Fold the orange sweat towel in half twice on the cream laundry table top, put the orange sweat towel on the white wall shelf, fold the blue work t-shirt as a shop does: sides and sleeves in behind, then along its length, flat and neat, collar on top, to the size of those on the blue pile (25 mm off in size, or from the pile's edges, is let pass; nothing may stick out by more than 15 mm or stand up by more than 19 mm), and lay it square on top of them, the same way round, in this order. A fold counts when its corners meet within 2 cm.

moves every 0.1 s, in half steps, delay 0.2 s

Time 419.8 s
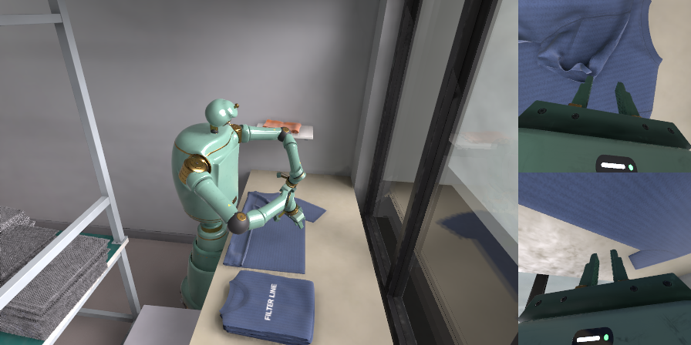C528 R554747560536590525442500581022e479693497 L533754639462589524550499586042e539670688

R490502417495498507500 L469512480495490497500
R490506415495496507500 L469512482
R489508413495498505500 L473512484
R489510413495498505500 L476516487
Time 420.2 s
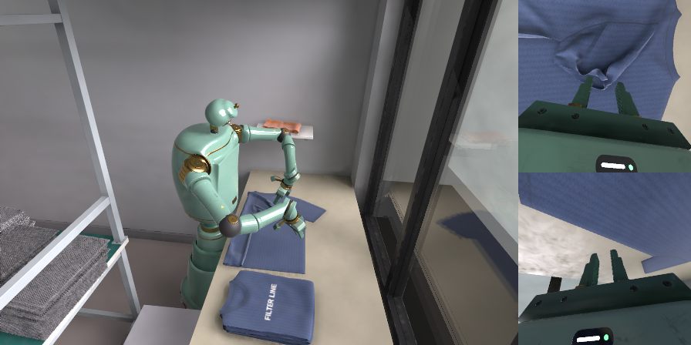C528 R552748542532592524441500581022e472690490 L526757634463592516540500592042e539672688

R490514415497498507500 L482520490
R491518426497498505500 L491528495
R495520440 L496534499
R498520456 L498532500
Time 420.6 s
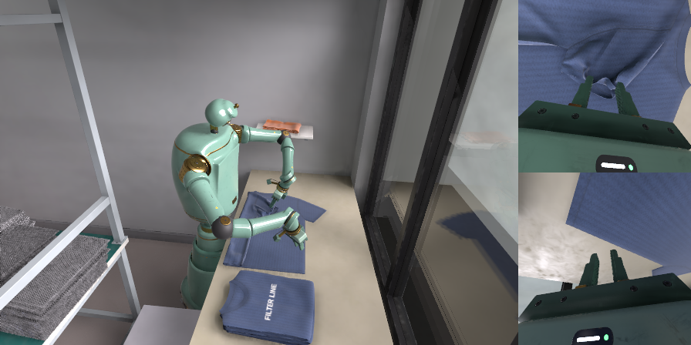C528 R550751523528594522440500580022e467689486 L521761631463592516540500592042e539676685

R500516472 L500528500500500500500
R500508486 L500516500
hold
R498500500
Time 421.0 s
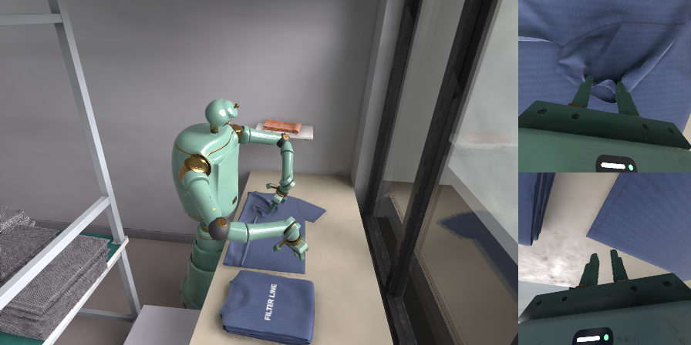C528 R550754514528594521439500579022e465690485 L521768631463591516540500592042e538679684

hold
L500500502
hold
L498502500
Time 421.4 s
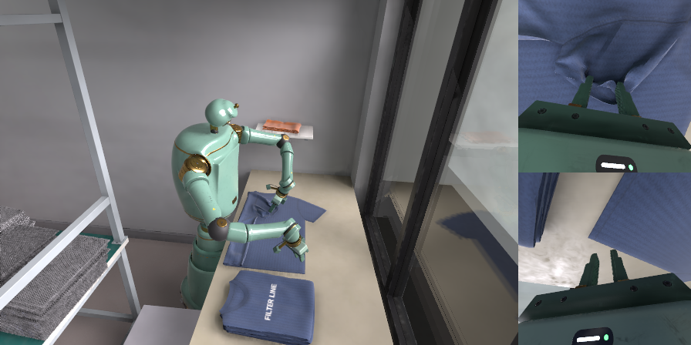C528 R550755514528594521439500579022e465690485 L521768631463591516540500592042e538679684

L498504500
L500506500
L500506500
L500506500
